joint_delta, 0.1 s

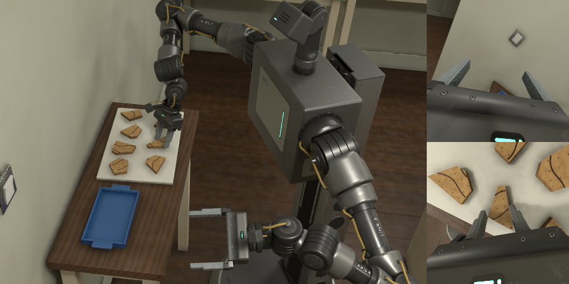R joints 91 60 -119 137 -58 -33 -42, 385 -326 35, 28 10 -96, 33 -94 0, 47. L joints -15 61 34 144 -35 -26 -67, 478 386 336, 96 -28 -7, -22 -88 43, 110. Torso joints 717. Camera 734 1175 1325, -26 -72 -64, -95 31 4

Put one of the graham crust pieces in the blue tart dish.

R522487503511476513544497 L500499500499500501499500
